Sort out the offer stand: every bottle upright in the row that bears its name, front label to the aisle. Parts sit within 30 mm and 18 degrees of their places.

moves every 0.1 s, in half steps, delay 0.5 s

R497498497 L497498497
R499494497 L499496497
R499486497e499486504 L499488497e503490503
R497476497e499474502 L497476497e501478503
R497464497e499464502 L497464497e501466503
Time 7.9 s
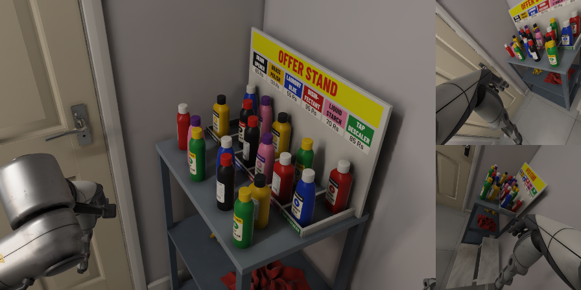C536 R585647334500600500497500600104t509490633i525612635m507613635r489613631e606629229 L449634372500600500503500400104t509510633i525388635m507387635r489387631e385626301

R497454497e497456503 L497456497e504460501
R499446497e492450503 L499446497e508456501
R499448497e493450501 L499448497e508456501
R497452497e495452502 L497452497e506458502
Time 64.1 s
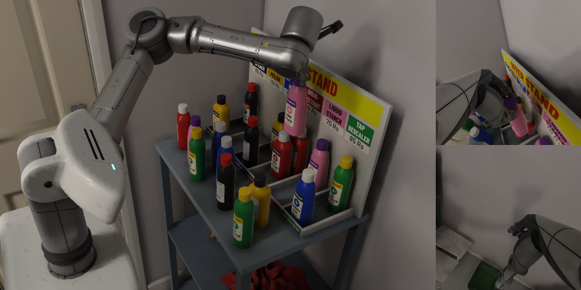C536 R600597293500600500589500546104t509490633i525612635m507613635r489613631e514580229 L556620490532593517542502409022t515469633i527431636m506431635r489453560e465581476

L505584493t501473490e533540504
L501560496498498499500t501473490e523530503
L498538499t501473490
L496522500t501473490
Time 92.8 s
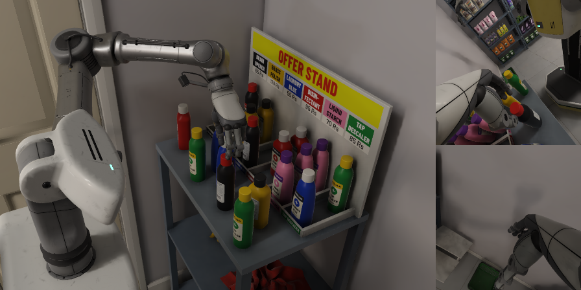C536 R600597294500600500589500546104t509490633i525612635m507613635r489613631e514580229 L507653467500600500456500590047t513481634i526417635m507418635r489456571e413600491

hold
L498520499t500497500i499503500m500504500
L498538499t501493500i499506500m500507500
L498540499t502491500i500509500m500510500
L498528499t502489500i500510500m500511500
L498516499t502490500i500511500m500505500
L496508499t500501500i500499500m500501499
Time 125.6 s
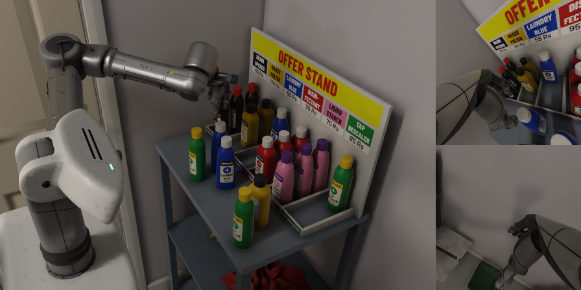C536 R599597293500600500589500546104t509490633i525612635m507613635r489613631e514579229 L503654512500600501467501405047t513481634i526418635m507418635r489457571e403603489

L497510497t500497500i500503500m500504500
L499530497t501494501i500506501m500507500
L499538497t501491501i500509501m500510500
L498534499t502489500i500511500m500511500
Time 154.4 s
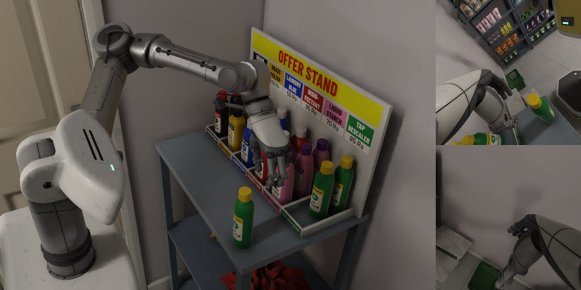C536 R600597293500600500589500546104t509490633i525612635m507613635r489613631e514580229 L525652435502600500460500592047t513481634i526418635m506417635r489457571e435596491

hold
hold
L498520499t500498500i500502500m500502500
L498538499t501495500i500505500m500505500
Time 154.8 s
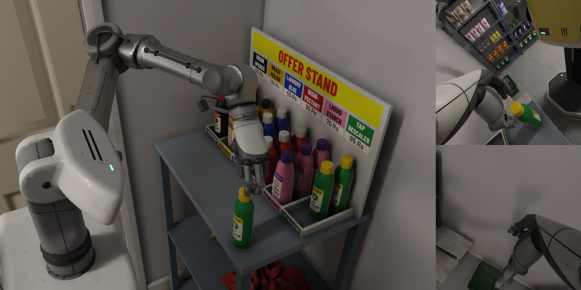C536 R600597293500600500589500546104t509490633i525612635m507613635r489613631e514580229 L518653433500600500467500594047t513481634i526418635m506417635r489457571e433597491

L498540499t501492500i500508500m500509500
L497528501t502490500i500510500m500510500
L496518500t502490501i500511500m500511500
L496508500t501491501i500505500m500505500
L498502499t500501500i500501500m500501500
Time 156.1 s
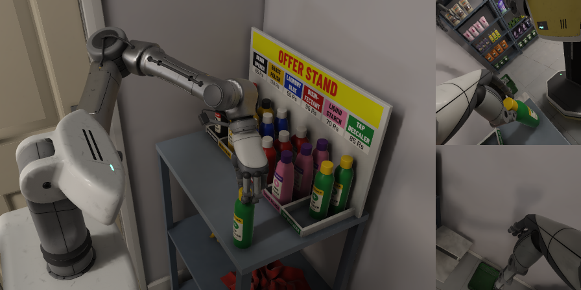C536 R600597293500600500589500546104t509490633i525612635m507613635r489613631e514580229 L518662432500600500467500594023t515470634i526431635m506431635r489457569e434600493

L498440499t502473490r500499497e497478492
L497454497t502473490r500499497
Lt502473490r500499498
Lt502473490
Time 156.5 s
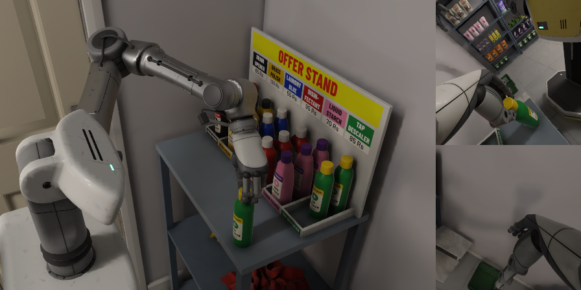C536 R600597293500600500589500546104t509490633i525612635m507613635r489613631e514580229 L518661432500600500467500594022t515469634i526431635m506430635r489457565e434599492

L499498502t502473490r500498499
L501496503t502473490
L517494511t502473490
L540492524498502499500t502473490
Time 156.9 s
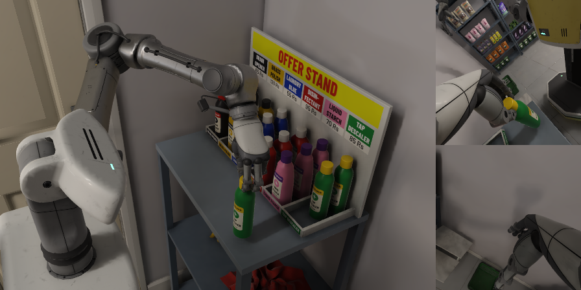C536 R599597293500600500589500546104t509490633i525612635m507613635r489613631e514580229 L518652432500600500467500594022t515469634i526431635m506431635r489455562e433596491

L572488540t502473490
L600486551t502473490e587506492
L614488554t502473490e600506486
L617492553501502498500t502473490e604512481
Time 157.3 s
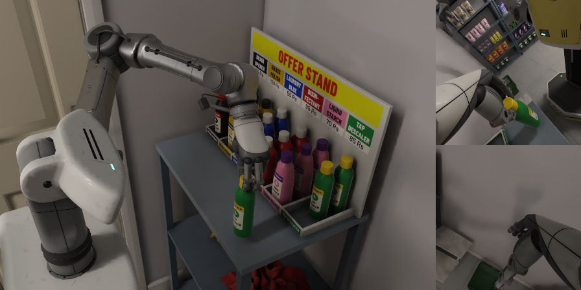C536 R600597294500600500589500546104t509490633i525612635m507613635r489613631e514580229 L519652433500600500467500594022t515469634i526431635m506431635r489453560e434596491

L609510550t502473490e603522479
L594528544t502473490e595528478
L561542531t502473490
L526546515t502473490
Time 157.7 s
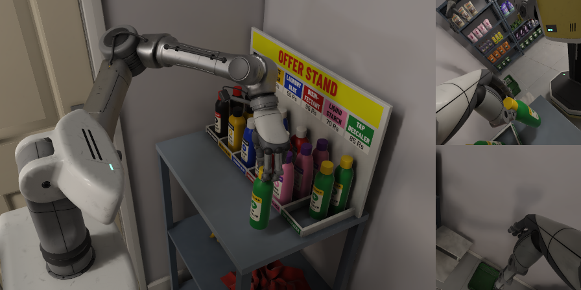C536 R600597294500600500589500546104t509490633i525612635m507613635r489613631e514580229 L536650442500600498468502595022t515469634i526431635m506431635r489453560e451598490

L504538506t501473490
L497524501t501473490
L496512499t501473490
L498502499t501473490
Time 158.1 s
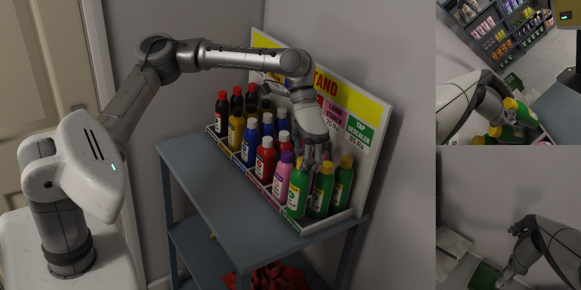C536 R600597293500600500589500546104t509490633i525612635m507613635r489613631e514580229 L558654452500600498469502595022t515469634i526431635m506431635r489453560e468603486

Lt501473490
Lt501473490
L498500499t501479493i498510497m500511496
L498498499t500493498i499503499m500504499
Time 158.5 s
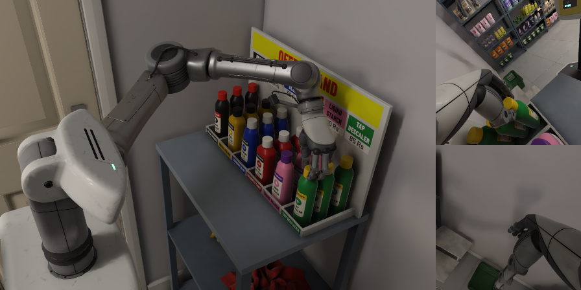C536 R599597293500600500589500546104t509490633i525612635m507613635r489613631e514580229 L560662453500600498469502595022t515469634i526431635m506431635r489453560e469607487

Lt500501500i500499500m500499500
L497498501
L496496500i500499500m500499500
L496490500t500500499i500499500m500499500
L496480499t500502500i500497500m500497500
L487458495t499506500i500493500m500493500r500501503e496478494
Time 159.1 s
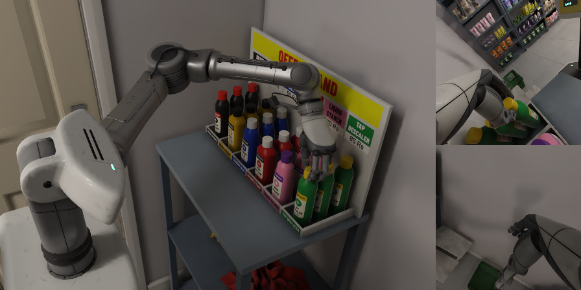C536 R600597293500600500589500546104t509490633i525612635m507613635r489613631e514580229 L561662453500600499469501595024t515471634i525431635m506430636r489453560e470607487

L475434488t498510500i500490500m500491500r500501506e483466495
L453414477500498500500t499507500m501492500r500501506e464458499
L435404468502496501500r500501506e450454502
L429406463502496501500i500498500r500502505e444454499
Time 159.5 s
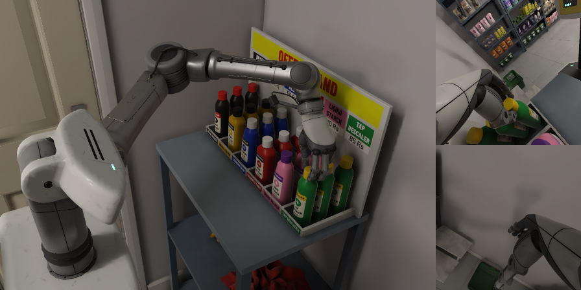C536 R600597293500600500589500546104t509490633i525612635m507613635r489613631e514580229 L560660453500600499469501595028t515472633i526428635m506428635r489453560e469606487

L432416464499496502500e451462498
L448440475499496502500r500501502e462474498
L465462484
L481482493r500500501
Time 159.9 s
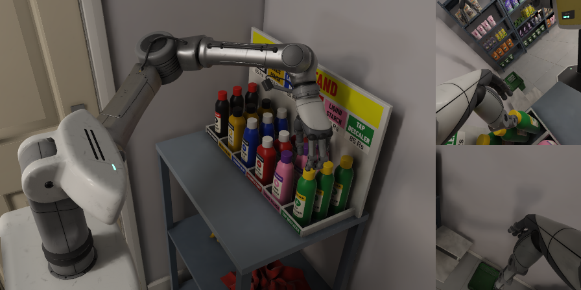C536 R600597293500600500589500546104t509490633i525612635m507613635r489613631e514580229 L552644449501600500467501594046t513481634i526419635m507418636r489455567e461597487

hold
hold
L498498499
hold
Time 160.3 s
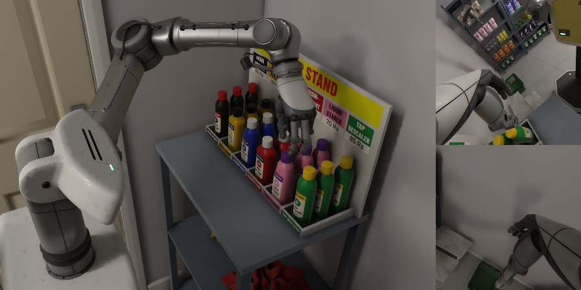C536 R599597293500600500589500546104t509490633i525612635m507613635r489613631e514580229 L541630443500600500465500594047t513481634i526418635m507418636r489457571e452591486

hold
L497502514500490500500
L494504532499480502500
L490508558498464506500
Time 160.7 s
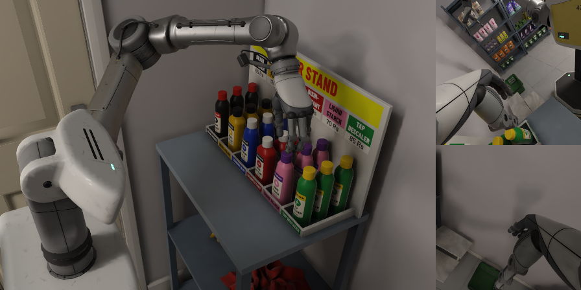C536 R600597293500600500589500546104t509490633i525612635m507613635r489613631e514580229 L541630442500600500465500594047t513481634i526418635m507418636r489457571e451590486

L488510579496448505500
L486514594496438505500e442504509
L487514598496436505500e443504507
L487514598494436504500e448506507
L487514598494436504500
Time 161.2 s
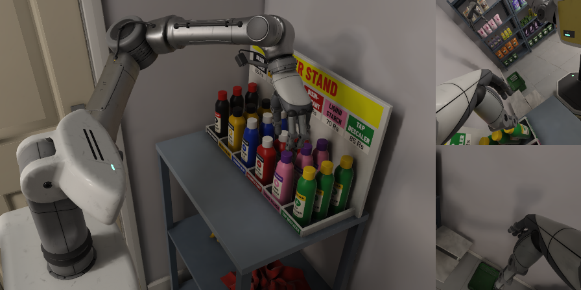C536 R600597293500600500589500546104t509490633i525612635m507613635r489613631e514580229 L540631449498600499452500588047t513481634i526418635m507418636r489457571e447591488

L486516600494434504500
L487516598493434501500
L487514598493434501500
L485514597494436500500
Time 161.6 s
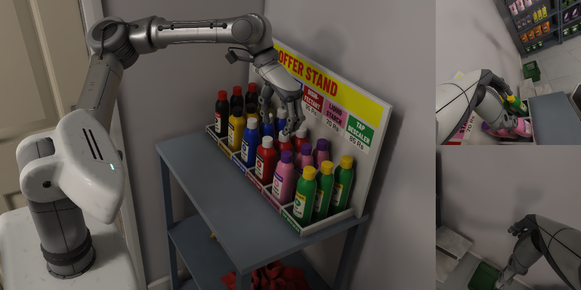C536 R599597293500600500589500546104t509490633i525612635m507613635r489613631e514580229 L538634469496600493418500557047t513481634i526418635m507418636r489457571e434593490

L484514599494434500500e473504498
L484516599494434500500
L485514597494434498500
L485516597495436496500
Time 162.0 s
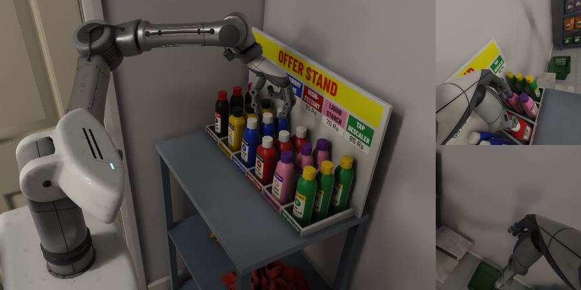C536 R599597294500600500589500546104t509490633i525612635m507613635r489613631e514580229 L535637490498599485401500512047t513481634i526418635m507418636r489457571e425595491

L485514597495434496500
L485514597496434494500
L486516595496434494500e507504503
L484516595496434494500e516502504
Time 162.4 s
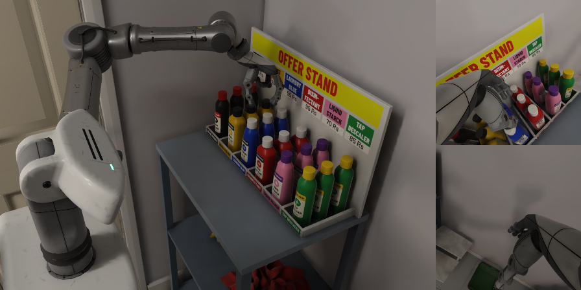C536 R599597294500600500589500546104t509490633i525612635m507613635r489613631e514580229 L533641510507598480406499465047t513481634i526418635m507418636r489457571e420597491

L486516595499434493500e522504504
L486518595500434494500e530506506
L484518593501434492500e538506507
L485520591501436492500e545506505
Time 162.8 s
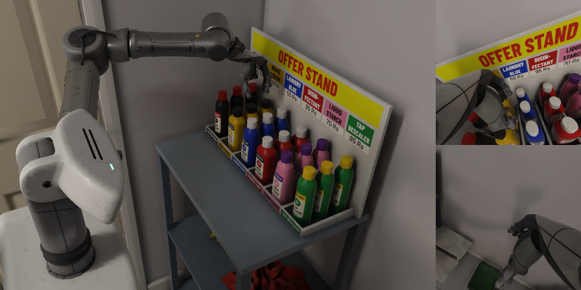C536 R599597294500600500589500546104t509490633i525612635m507613635r489613631e514580229 L530644532520596482433499426047t513481634i526418635m507418636r489457571e419599491

L486522583501440492500
L490524569500446494500
L495522550502460494500
L501516530503476497500
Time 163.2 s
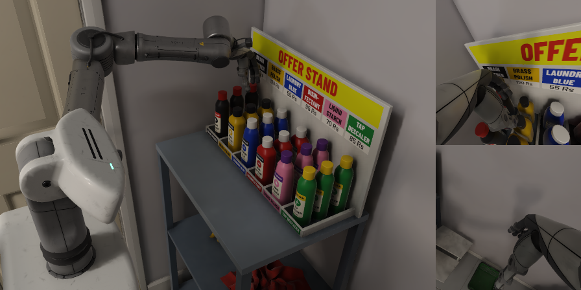C536 R599597294500600500589500546104t509490633i525612635m507613635r489613631e514580229 L528648552531595492475500403047t513481634i526418635m507418636r489457571e424599492

L501508513503488499500
hold
hold
L497496497500500500500
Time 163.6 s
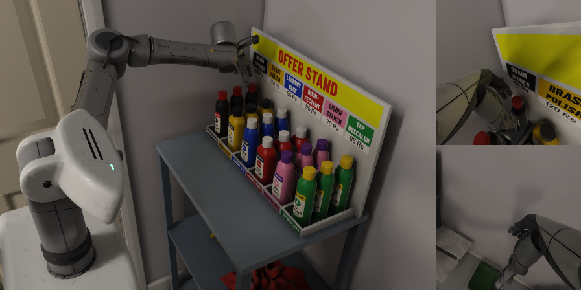C536 R600597294500600500589500546104t509490633i525612635m507613635r489613631e514580229 L526653568537593504512499401047t513481634i526418635m507418636r489457571e433602493

hold
L501500498t500499501i500502500m500502500
L510516502t501495501i500505500m500506500
L519532507t501492500i500508500m500509500
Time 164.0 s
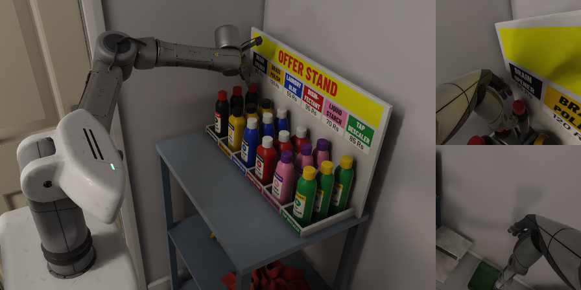C536 R599597294500600500589500546104t509490633i525612635m507613635r489613631e514580229 L526654570537593507517500402047t513481634i526418635m507418636r489457571e435602494

L516534504t502490500i500510500m500510500
L506526500t502489500i500511500m500507500
L499514497t501491500i500505500m500506500
L497508497t500500499i500501500m500501500
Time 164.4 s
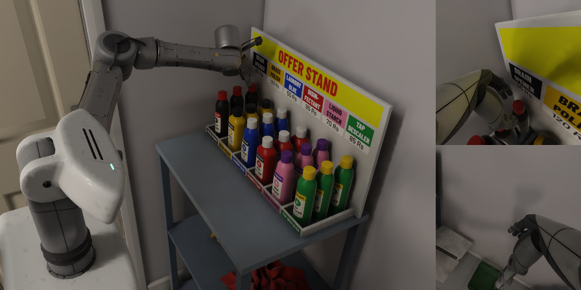C536 R599597294500600500589500546104t509490633i525612635m507613635r489613631e514580229 L527656570537593506517500402044t514480634i526420635m507420636r489457571e436603494

Lt500491497i498507498m500505498r500500498
L498504499t502481493i498513496m499509495r500500497
Lt503473490i497516494m499512494r500500497
Lt502474491r500500497
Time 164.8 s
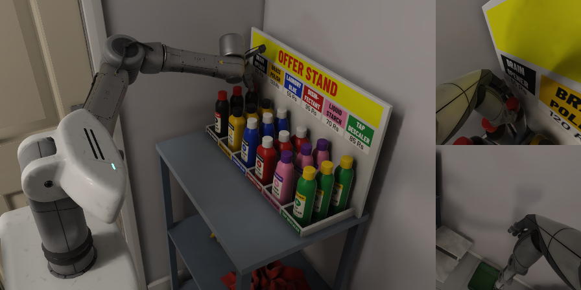C536 R600597294500600500589500546104t509490633i525612635m507613635r489613631e514580229 L529661571537593507517500402024t515470635i526428636m507430636r489457571e438605494

Lt502473491i497517495m500511496r500500497
L498498499t502474491r500500497
L498490499t502477492i498516495m500510496r500500497
L498478499t502475491i498517495r500499497
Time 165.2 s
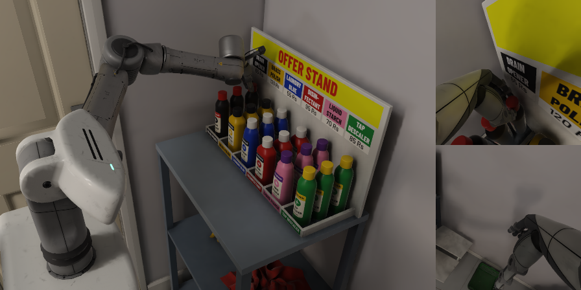C536 R600597294500600500589500546104t509490633i525612635m507613635r489613631e514580229 L529662571537593507517500402021t516468633i526429635m506433634r489456569e438606494

L498454499t501478492i498516495m500509496r500499497e507482494
L497436497t501475491i497517494m500510495r500499497
L498450495t502474490i497518494m500511495
L498476495t502474490r500499498
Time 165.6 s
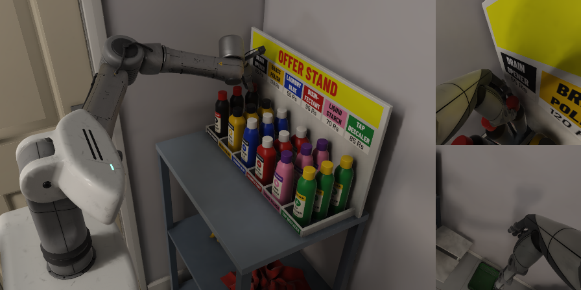C536 R599597294500600500589500546104t509490633i525612635m507613635r489613631e514580229 L529662571537593506517500402021t516468634i526429636m506433634r489456565e438605494

L498494499t501474490r500498499
Lt501474491
Lt501474491
Lt501474491m500510496
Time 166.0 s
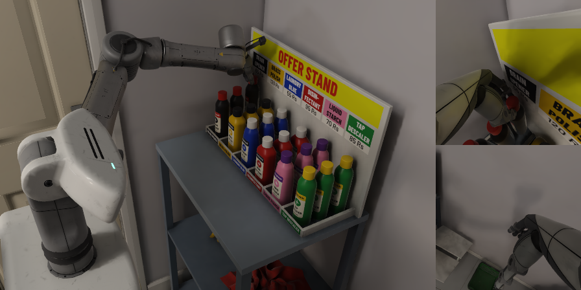C536 R599597294500600500589500546104t509490633i525612635m507613635r489613631e514580229 L529653571537593506517500401020t516468634i526429636m506434634r489455561e438602493

L498494495t501475491
L500494494t501476491i496517494
L500494496t501476491m500509496
Lt501476492
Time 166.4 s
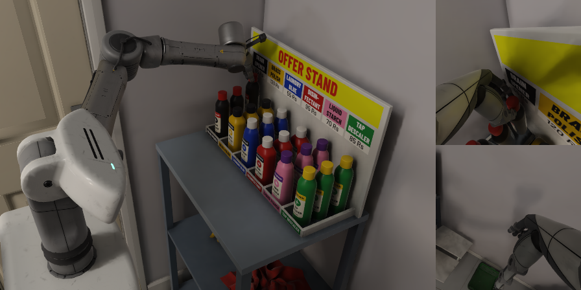C536 R600597294500600500589500546104t509490633i525612635m507613635r489613631e514580229 L529653571537593506517500402020t516468634i527429636m506434634r489453560e438602493

Lt501476491
Lt501476491
L500498496500494500500t501476491
L503500493502484501500t501475491i497518494
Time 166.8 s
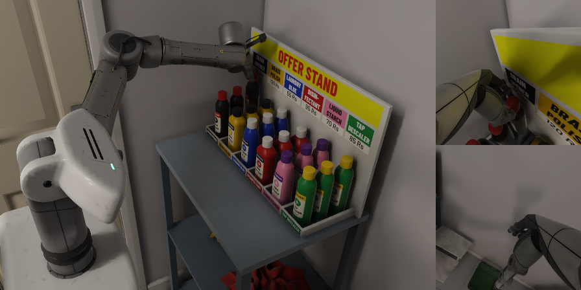C536 R599597294500600500589500546104t509490633i525612635m507613635r489613631e514580229 L529652571537593506517500402020t516468633i526429636m507434634r489453560e438602493

L503508493503472503500t501475491m500510496
L499518491501460503500t501475491
L496526494502460501500t501475491
L495530496502472501500t500475491
L495528496500484500500t500476491m500509496e524508499
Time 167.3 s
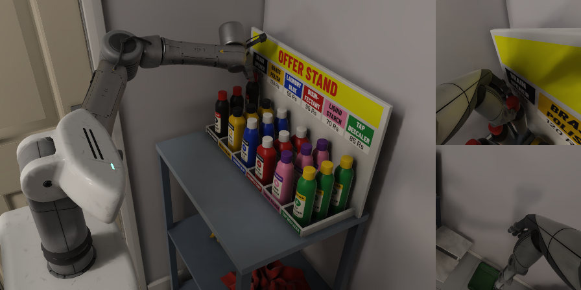C536 R599597294500600500589500546104t509490633i525612635m507613635r489613631e514580229 L529652571536593507520500402020t516468633i526429636m507434634r489453560e440602493

L495522496t500476491e515504500
L497512497t500476491
L497504497t500476491
L499498497t500476491
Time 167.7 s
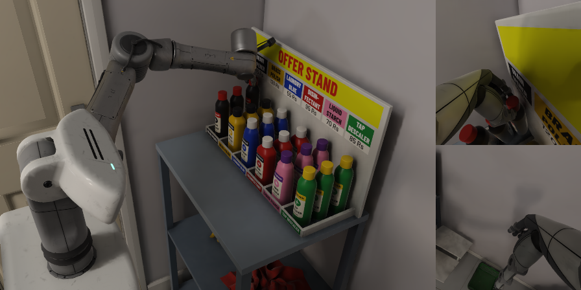C536 R600597294500600500589500546104t509490633i525612635m507613635r489613631e514580229 L529657570532593517545502411020t516468633i526429636m507434635r489453560e447603493

Lt500475491
Lt500475491
Lt500487496i499509497m500505498
Lt500501500i500501500m500501500
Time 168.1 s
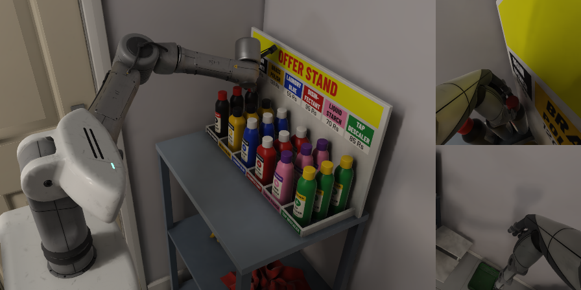C536 R599597294500600500589500546104t509490633i525612635m507613635r489613631e514580229 L529662570531593519549501413020t516468633i526429636m507434634r489453560e448604493

L496496499i500499500m500499500
hold
L497494497t500500499i499499500m500498500
L495488496t500501500i500499500m500498500
L484472491t499504500i500495500m500495500
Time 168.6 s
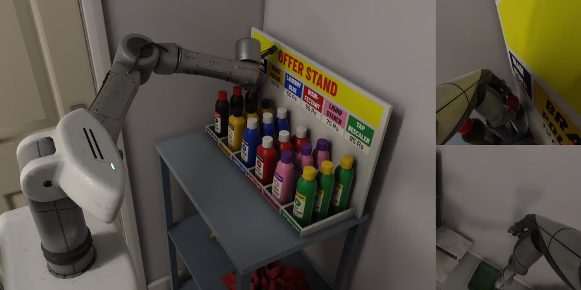C536 R599597294500600500589500546104t509490633i525612635m507613635r489613631e514580229 L529662570531593519549501413022t515469633i527428636m507434634r489453560e448604493

L467452485499500502500t499508500i500493499m500490500r500502505
L444434473496500505500t498510501i499492500m500488501r500503507
L425424461494500509500t499507501m500491501r500503507
L410422451493500512500i500498500r500501506e423466489
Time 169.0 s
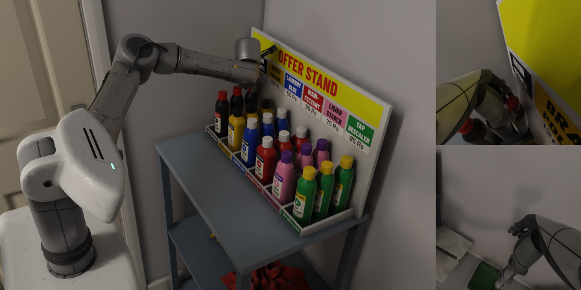C536 R600597294500600500589500546104t509490633i525612635m507613635r489613631e514580229 L529661570531593519549501413025t515470633i526426636m507432635r489453560e447603493

L405426447490502513500t500501500m500498500
L407432448490502513500
L410438451491500512500r500500501
L426450460492500510500
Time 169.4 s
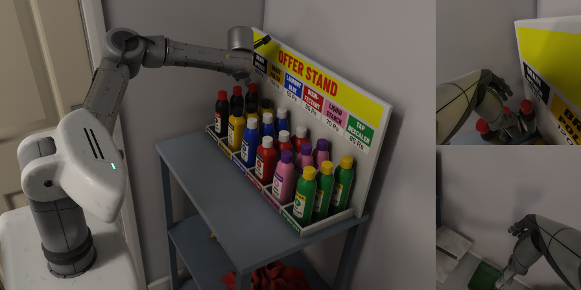C536 R600597294500600500589500546104t509490633i525612635m507613635r489613631e514580229 L518649565528595517549501413045t514480634i525418636m507420635r489456567e436598492

L445464471493500508500r500500501
L470480484495500507500
L488490491
L497496497
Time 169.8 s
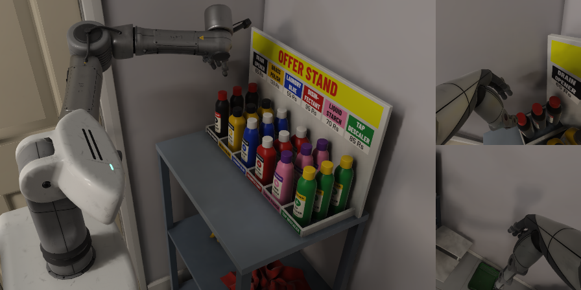C536 R599597294500600500589500546104t509490633i525612635m507613635r489613631e514580229 L499635554520597512548501412046t513481634i526418635m507418635r489456571e418595490

hold
hold
hold
hold
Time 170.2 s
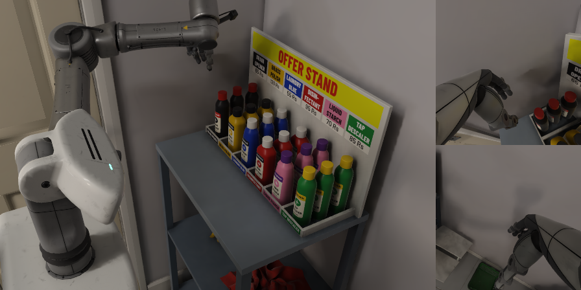C536 R599597294500600500589500546104t509490633i525612635m507613635r489613631e514580229 L491630550516598509548500412046t513480634i526418635m507418635r489456571e412595489

hold
hold
hold
hold
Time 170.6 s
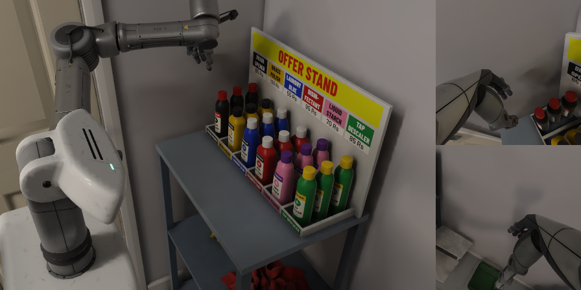C536 R599597294500600500589500546104t509490633i525612635m507613635r489613631e514580229 L491630550516598509548500412046t513480634i526418635m507418635r489456571e412595489

hold
hold
hold
hold
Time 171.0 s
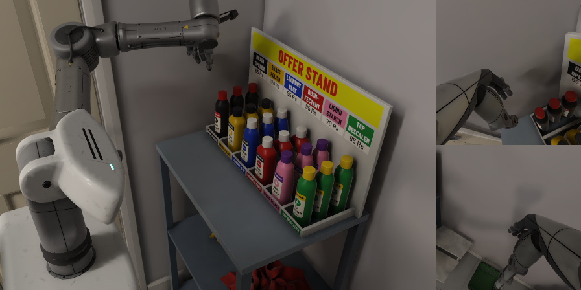C536 R599597294500600500589500546104t509490633i525612635m507613635r489613631e514580229 L491630550516598509548500412046t513480634i526418635m507418635r489456571e413595489

hold
hold
hold
hold
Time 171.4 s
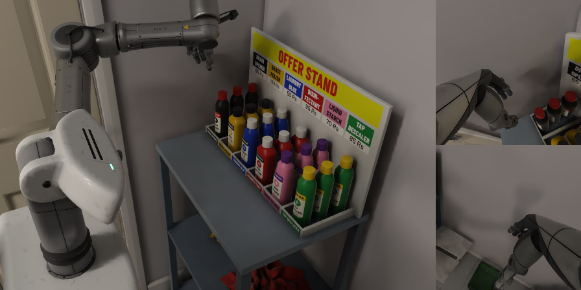C536 R599597294500600500589500546104t509490633i525612635m507613635r489613631e514580229 L491630550516598509548500412046t513480634i526418635m507418635r489456571e413595489

done
